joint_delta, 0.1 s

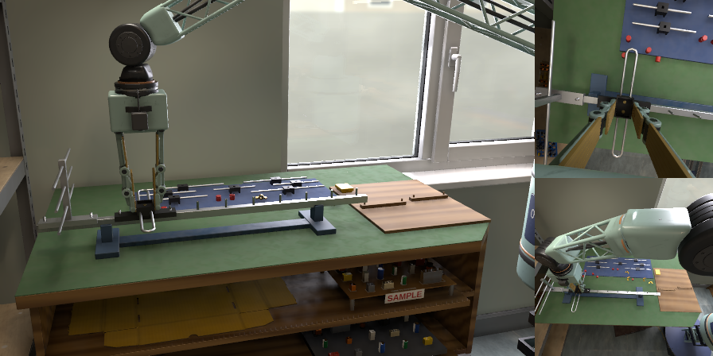R joints 11 64 56 0 61 77, 1044 -201 906, 0 0 -100, -100 -2 0, 39. Torso joints 157. Base. Camera 1046 933 1293, -23 -93 -29, -97 24 0

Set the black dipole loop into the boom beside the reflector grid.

R499498507498491502517
